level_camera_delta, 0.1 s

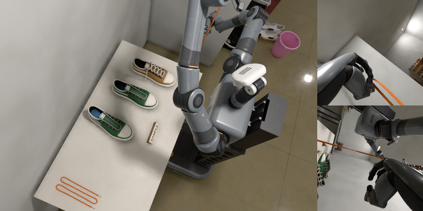R 340 1207 913, -96 7 -26, 20 -50 -84, 4, tips 18 32 108, 25 60 109, 6 44 75, -13 40 67. L 361 572 752, 33 51 80, -43 83 -35, 0, tips 17 -39 108, 24 -50 110, 6 -45 63, -14 -43 56. Base. Camera 1452, 10 93 34, 99 -11 0

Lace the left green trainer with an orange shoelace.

R500500500500500500501t500500500i500500501m500500500r500500500 Lt501493496i500508495m500500501r500500500 B500500500
